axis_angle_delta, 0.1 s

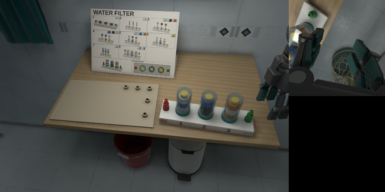R 674 -479 231, 0 0 -100, -91 -42 0, 60. Base. Camera 159 -322 722, 63 29 -72, 36 -93 -6

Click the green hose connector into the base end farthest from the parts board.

done
